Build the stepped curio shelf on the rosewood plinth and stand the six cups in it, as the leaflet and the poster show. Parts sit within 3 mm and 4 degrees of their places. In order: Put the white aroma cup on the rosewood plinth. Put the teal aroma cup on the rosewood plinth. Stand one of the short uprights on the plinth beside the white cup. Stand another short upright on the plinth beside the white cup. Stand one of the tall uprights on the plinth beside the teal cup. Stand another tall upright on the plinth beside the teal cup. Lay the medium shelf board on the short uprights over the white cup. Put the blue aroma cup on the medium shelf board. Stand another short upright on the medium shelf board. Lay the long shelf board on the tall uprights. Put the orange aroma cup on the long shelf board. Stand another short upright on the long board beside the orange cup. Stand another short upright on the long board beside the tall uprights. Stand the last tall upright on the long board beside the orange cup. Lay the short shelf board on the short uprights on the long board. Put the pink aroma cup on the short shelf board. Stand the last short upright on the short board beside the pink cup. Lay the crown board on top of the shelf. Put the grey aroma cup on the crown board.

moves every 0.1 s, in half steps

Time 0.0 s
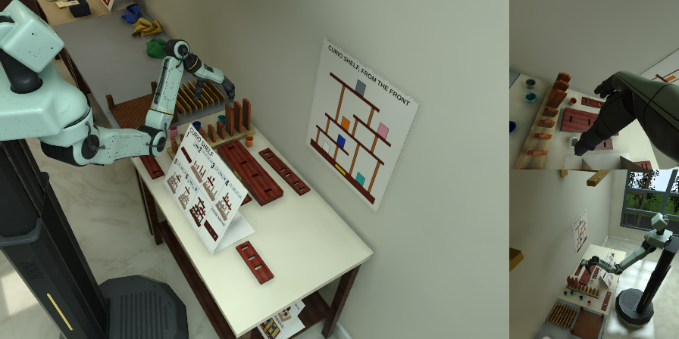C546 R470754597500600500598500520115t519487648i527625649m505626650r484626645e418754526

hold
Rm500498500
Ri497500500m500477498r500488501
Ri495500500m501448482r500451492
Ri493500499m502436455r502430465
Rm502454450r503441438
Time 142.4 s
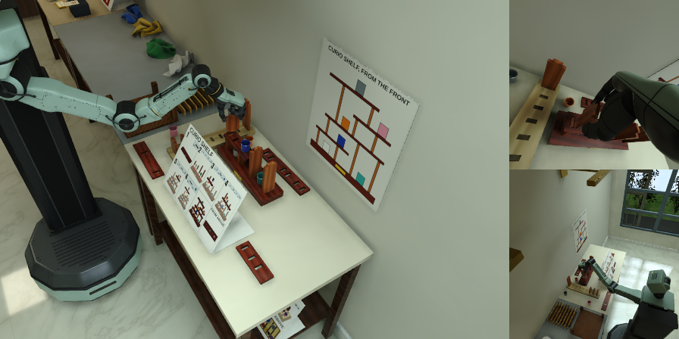C546 R490779593500600499596501529032t519521648i520590650m508554576r486552567e387763570

R514500473503462499500
R514504478500468500500
R510510480500474500500
R507516486500480500500
R505520491502488501500
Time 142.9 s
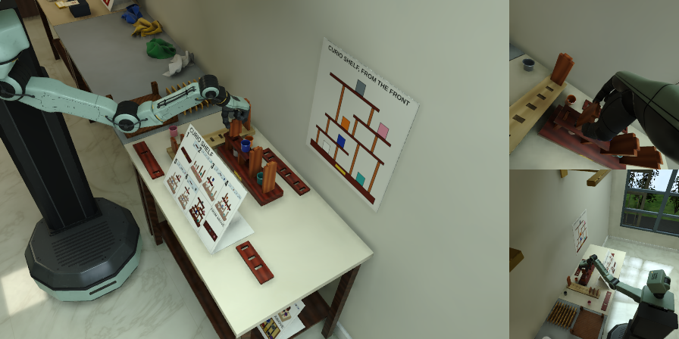C546 R493782588500600499585501553032t520521648i520590650m508554576r486552567e391757563

R502514496
R500504500501500498500
hold
hold
hold
R499502497
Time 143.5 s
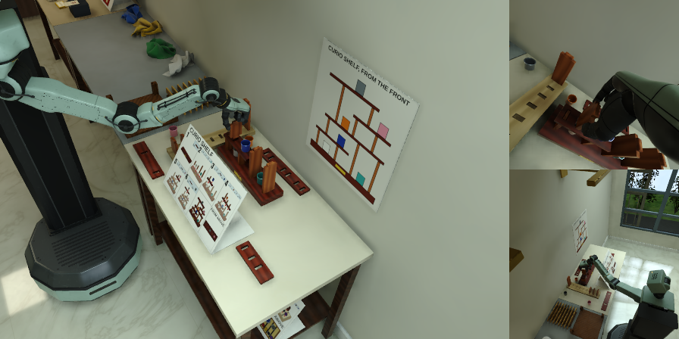C546 R493783588500600500585500553032t520521648i520590650m508554576r486552567e390758562

R499506497
R499510497
R501510498
R501510498
R500510500
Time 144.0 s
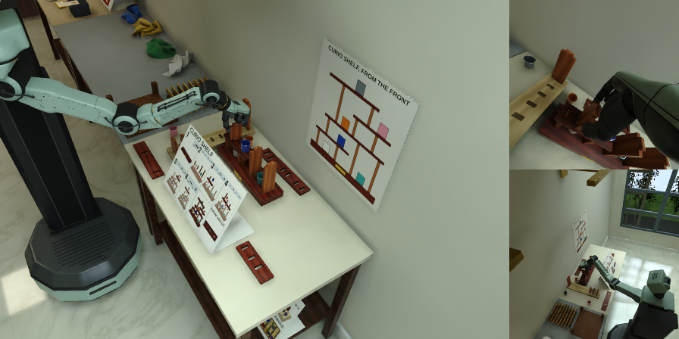C546 R493786588500600500585500553032t520521648i520590650m508554576r486552567e390759562

R498510499
R498510499
R500510500
R500508500
hold
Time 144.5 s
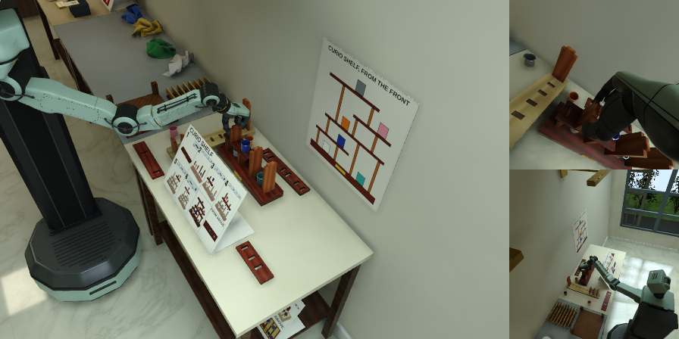C546 R493789587500600500585500553032t520521648i520590650m508554576r486552567e389760562

Rt501521496
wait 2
Rt501515498i502485498
Rt500504500i500496500
Rt500499500i500501500
hold
Rt500499500
Ri500501500
Rt500497500i500503500
Rt500493500i500508500m500499504r500498504
Rt500491500i500510500m500498508r500499506
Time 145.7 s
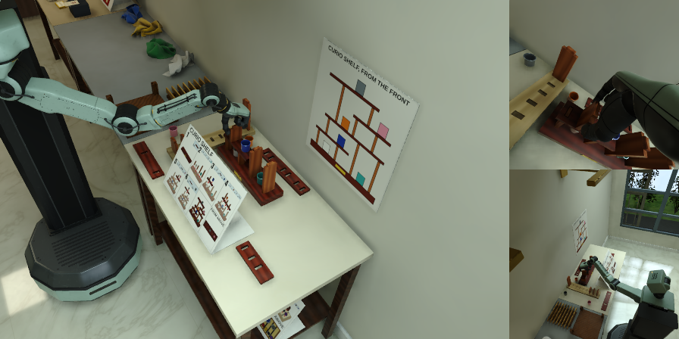C546 R493789587500600500585500553039t520516649i520596650m508554577r486552568e389760562

Rt500491500i500509500m500498509r500499506
Rt500495500m500500507r500499506
Rm500501506r500498505
R500496500r500498505
R500480500
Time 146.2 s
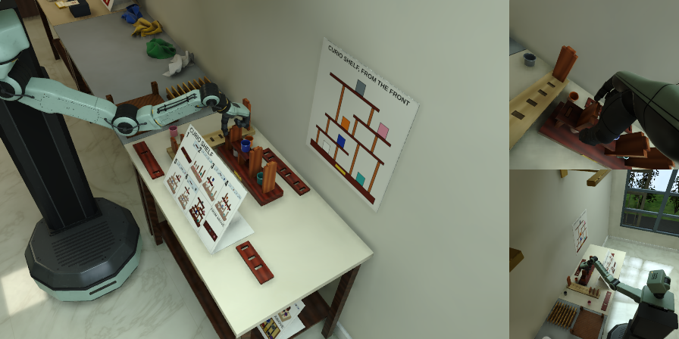C546 R493789587500600500585500553051t520508649i520604650m508553589r487549578e389760562

R500464500
R500462500
R498470499499498502500
R500484500
R500496500
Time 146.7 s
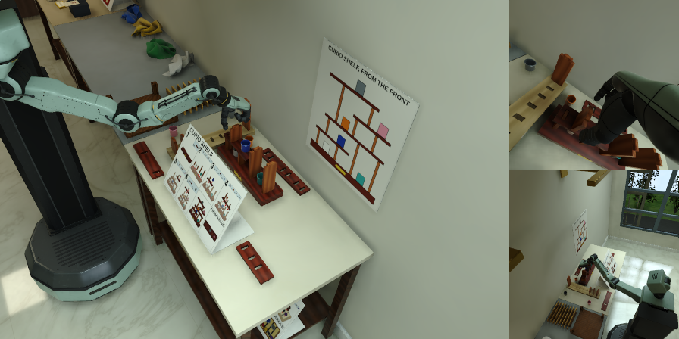C546 R493781587500600500584501554052t520508649i520604650m508553589r487548579e391756562

hold
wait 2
Rt500497501i501504501m499500507
Rt500491501i505510501m498505527
Rt500484500i507513500m498532551
Rt500484498i507512499m501559551
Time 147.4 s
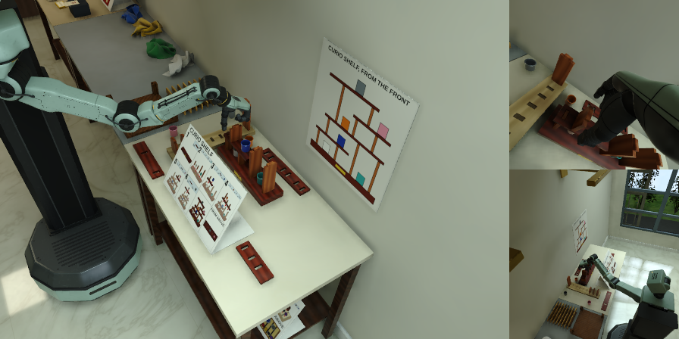C546 R493781588499600500584501554070t519498650i524615651m507559620r487548579e391756562

Rt500489498i504508499m501558530
Ri504507499m501536508
Rm501520500
hold
R501496498501500498500t500502500i501499500m500496499
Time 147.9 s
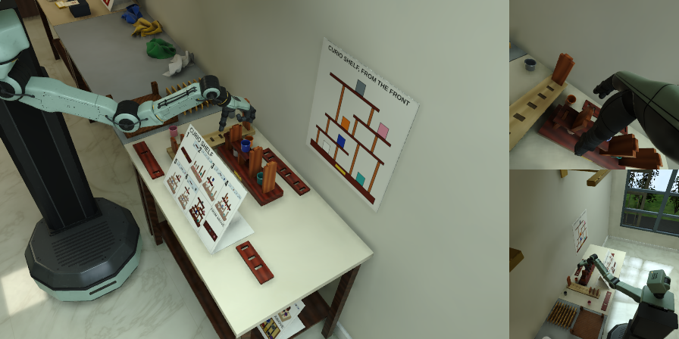C546 R493781588499600500584501554115t519487647i530624650m508622650r487548579e391756562

R505480487498498495500t500505501i500495500m500489499
R512460472496494491500t500508501i500493500m500489500
R518440460496492487500t500510501i500493499m500492501
R520428452494490481500t500511500m500495500
R523422447492488480500t500510500i501495499m500495500
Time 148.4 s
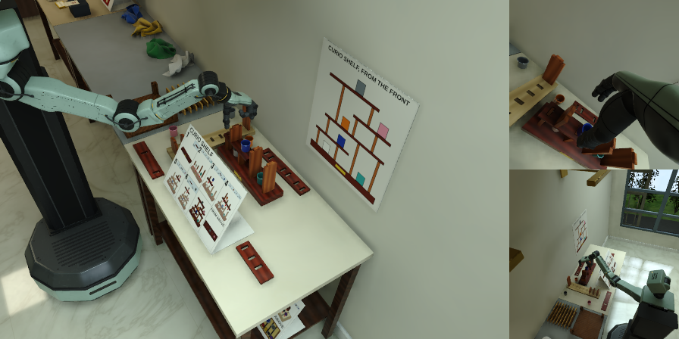C546 R498769579511599496581494559092t520499649i530612650m508609650r487548579e393752558

R524422449493488483500t500504500
R522430453493490483500t500504500i500497500
R517442462494492486500t500501500i500501500
R513458471497494489500t500507500i500498500m500497499r500500499
R507472481497496492500t500501500i500499500m500499500r500500501
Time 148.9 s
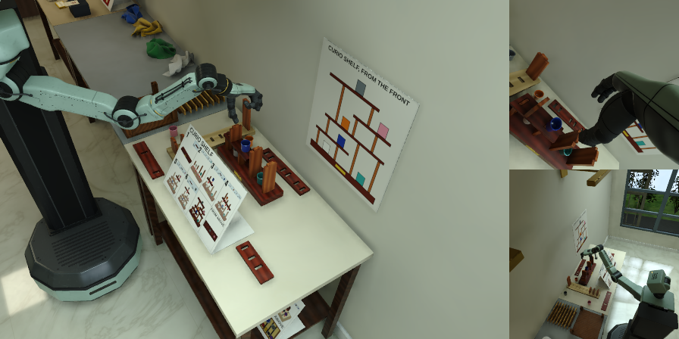C546 R504751567525596492573486567081t520506649i531609650m508606650r487548579e396743551

R505488491t500502500i500499500m500499500
Rt500498500i500498500m500501501r500500501
R500500500
hold
hold
B504500497
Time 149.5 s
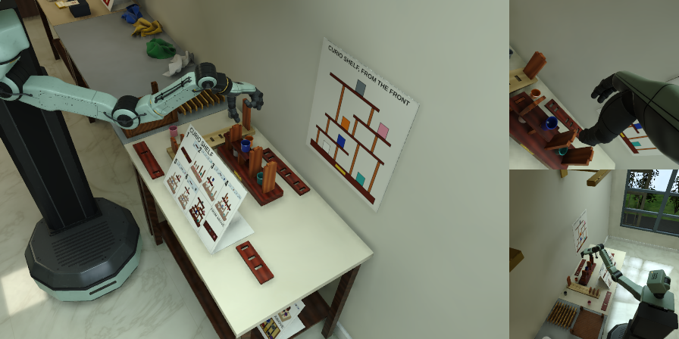C546 R504749566527596492573485567080t520507649i531606650m508606650r487548580e397742551

B511500493
B519500488
B525500484
B532499480
R499500497 B538499475
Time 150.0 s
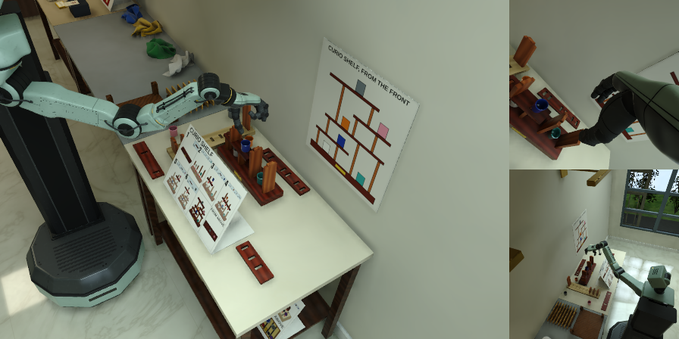C546 R509750549527596490575486564080t520507649i531606650m508606650r487548580e401742535

B543499473
R500500496 B548499470
B553498467
B557498464
R499500496 B559498464
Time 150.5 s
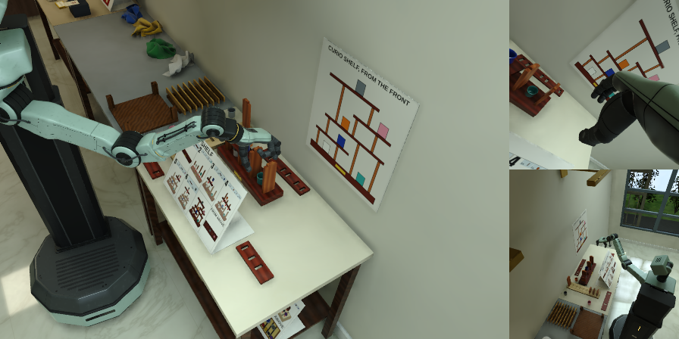C546 R518749494525596487583486554080t520507649i531606650m508606650r487548580e409742497

B561498463
B562498461
B562498460
B562498461
B561498462
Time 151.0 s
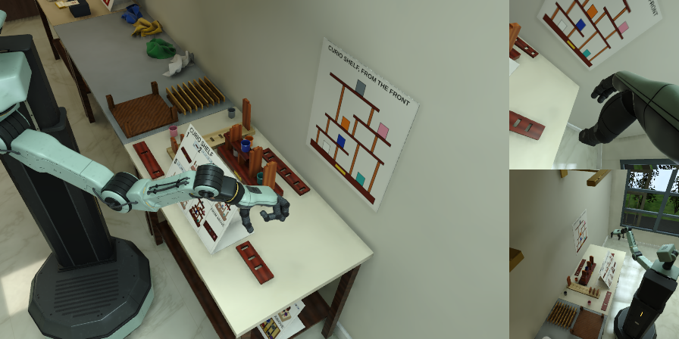C546 R519750430523596484590486541080t520507649i531606650m508606650r487548580e412742450

B558498463
B555498465
B551498468
B546498471
B541499475
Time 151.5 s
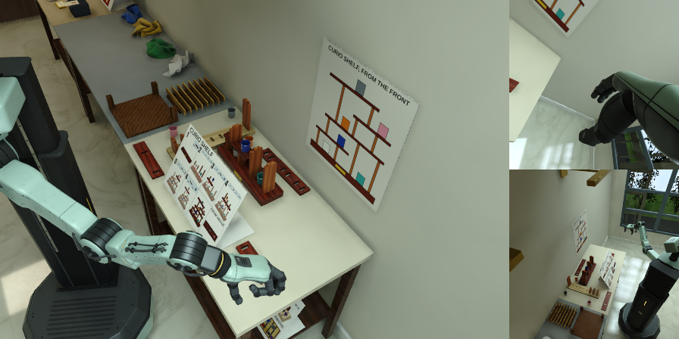C546 R512750374520596481595485528080t520507649i531606650m508606650r487548580e409742408

R500498504 B536499480
B529499482
R500498504 B522499486
B515499491
B508499496
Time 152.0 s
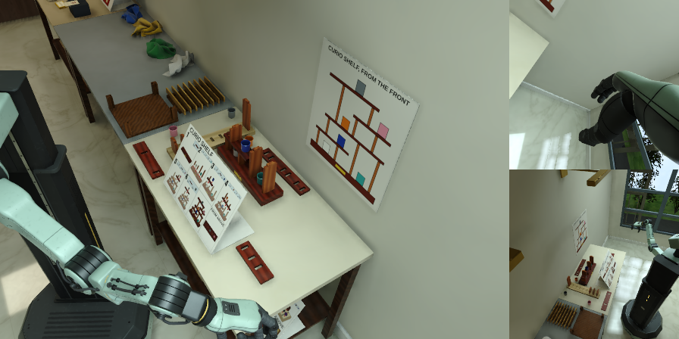C546 R507750348519596480596485522080t520507649i531606650m508606650r487548580e406742388

B503499500
B502499504
B505499508
B509500514
B512500520
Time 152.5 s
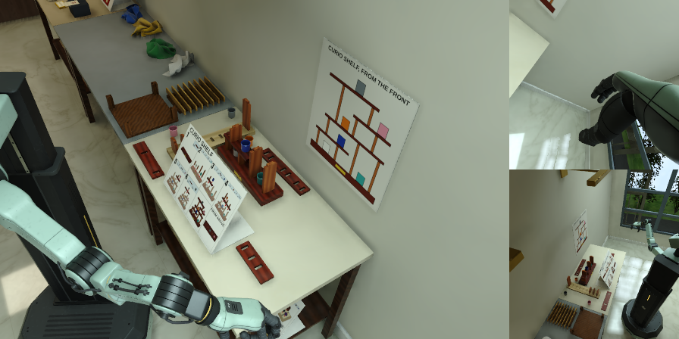C546 R509749350520596480596485524080t520507649i531606650m508606650r487548580e407742387

B514500525
R502500504 B517500529
B520500535
B523500539
B526501544
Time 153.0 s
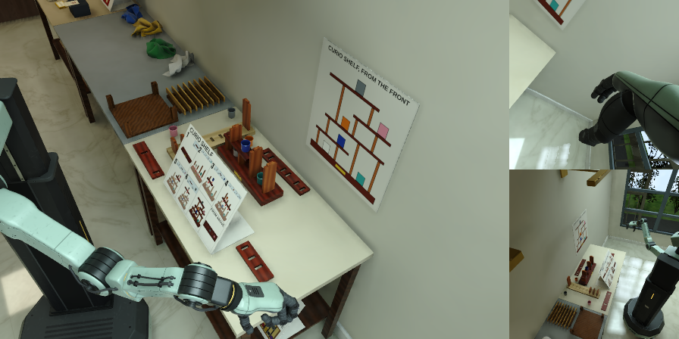C546 R521749361522596482593485535080t520507649i531606650m508606650r487548580e416742387

R500500500500498500500 B528501550
R502500502 B530501553
B532502556
R500500500 B534502560
B536502561
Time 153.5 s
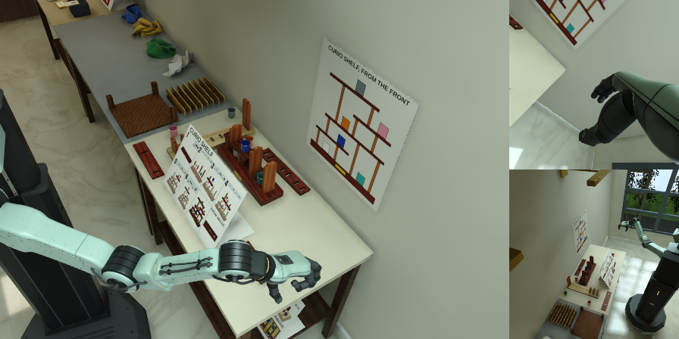C546 R539749385525596487584485553080t520507649i531606650m508606650r487548580e431742390

B538502563
B539503566
B540503569
R501500503 B541503568
B542503569
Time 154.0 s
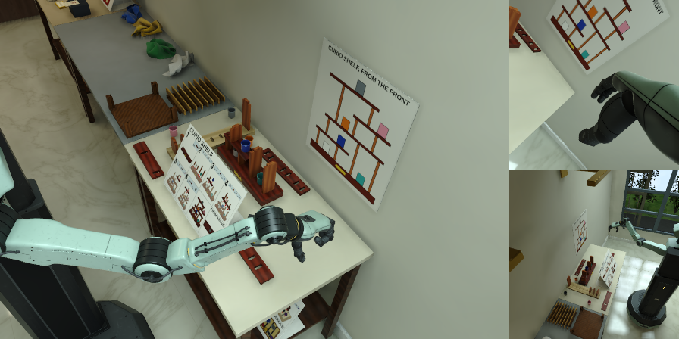C546 R555749420527596493568486572080t520507649i531606650m508606650r487548580e448742397

B543504570
B543504571
B543504569
B543503567
B543503567
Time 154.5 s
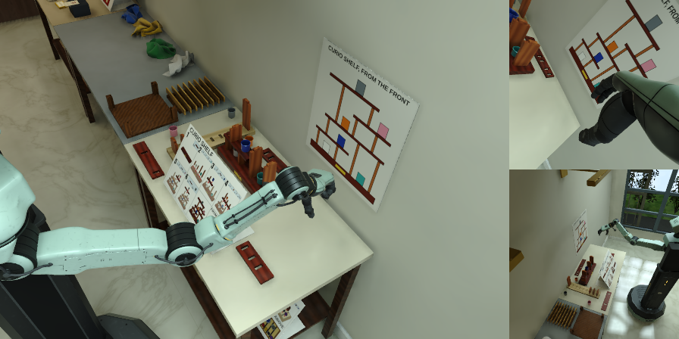C546 R561749460528596501546486587080t520507649i531606650m508606650r487548580e464742410

B542503568
B542504567
B541503565
B540503561
B538503560
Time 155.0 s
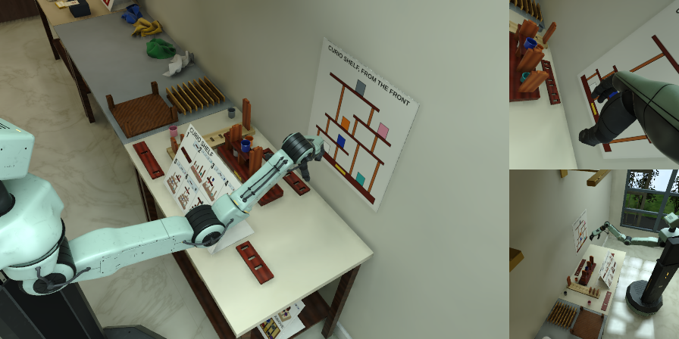C546 R557749499527596508522486596080t520507649i531606650m508606650r487548580e477742426

B536503558
B535503555
B534503552
R501500497 B531502549
B529502544
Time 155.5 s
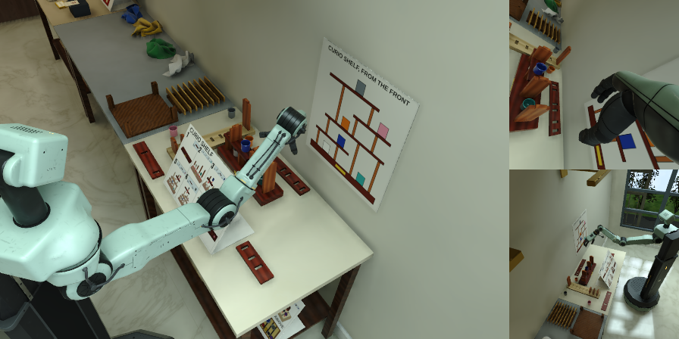C546 R546750530525596514501486599080t520507649i531606650m508606650r487548580e483742441

B527502542
B524502538
B522502533
B519502529
B516501524
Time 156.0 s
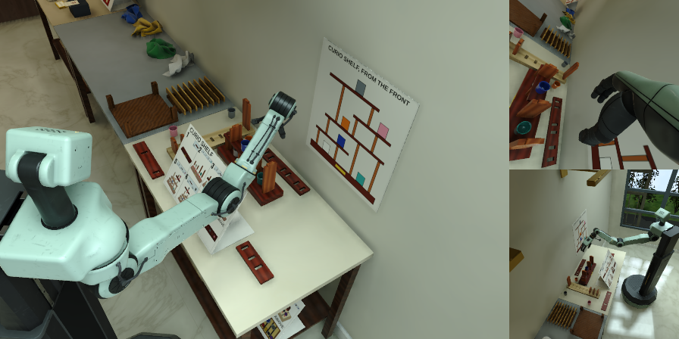C546 R535750550522596517486486598080t520507649i531606650m508606650r487548580e486742452

R502498498 B514501520
B511501517
R502500498 B508501513
R500500498500502500500 B505501508
B502501504
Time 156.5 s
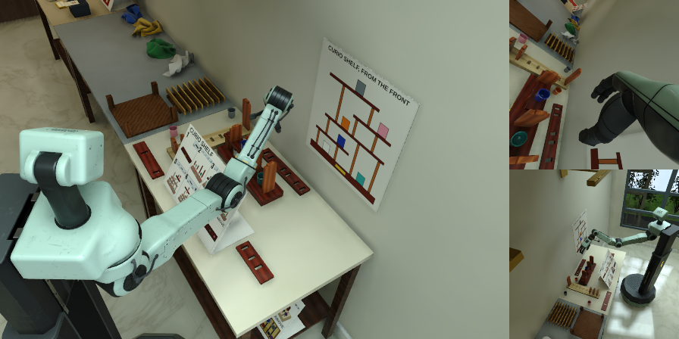C546 R531750556521596518481486597080t520507649i531606650m508606650r487548580e487742457

hold
hold
hold
hold
hold
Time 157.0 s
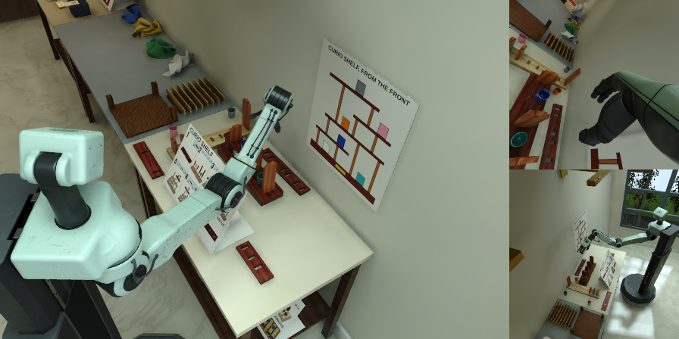C546 R531749557521596518481486597080t520507649i531606650m508606650r487548580e487742457

hold
hold
hold
R510520497502498496500 B500500500
R523542492504496494500
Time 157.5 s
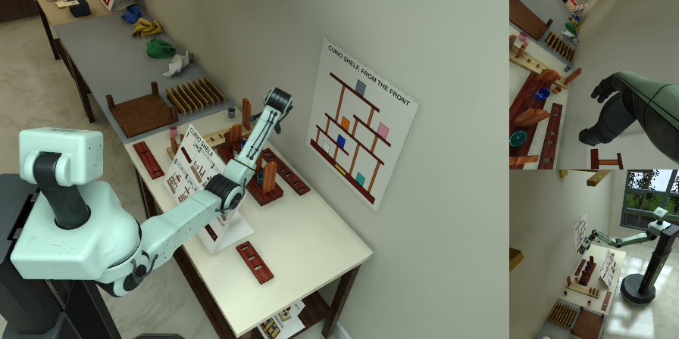C546 R532753556523595519480485597080t520507649i531606650m508606650r487548580e487743456

R535564489505494492500
R543576489509492487500
R545586487509490485500
R547586484509490485500
R545584487509490485500
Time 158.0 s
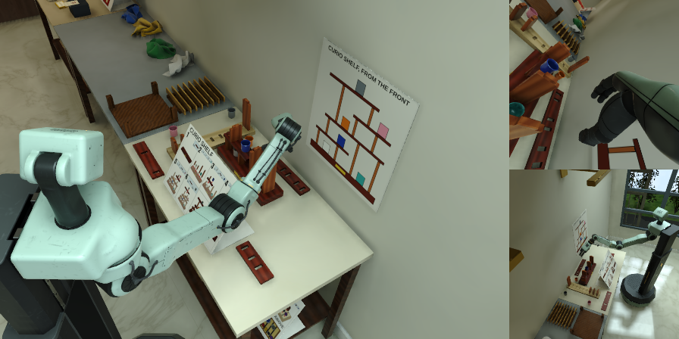C546 R544774553532590529469481593080t520507649i531606650m508606650r487548580e489757448

R547584486509492485500
R543578487507492487500
R535568489507492489500
R525548492505496492500
R517532493504498494500
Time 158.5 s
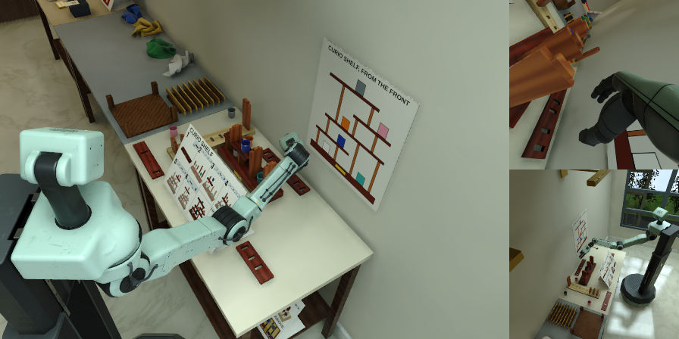C546 R554792551539585536462479590080t520507649i531606650m508606650r487548580e491764442

R508514497
hold
R500498500
hold
R500500500
R500508500e500508500
R500522500e500522500
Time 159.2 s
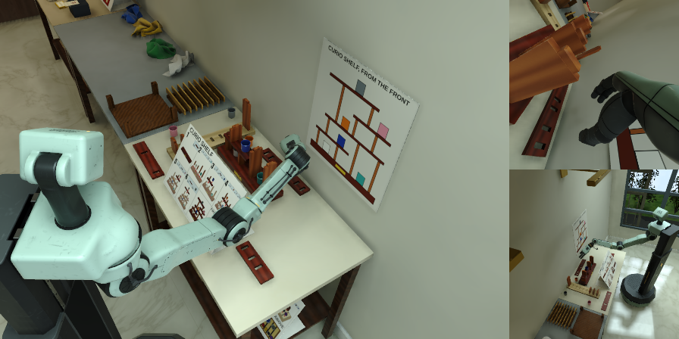C546 R555794551540584537461479590080t520507649i531606650m508606650r487548580e491765441

R500538500e500536500
R500548500e500542498
R500548500e500542498
R500542500e500540500
R500540498e500542500
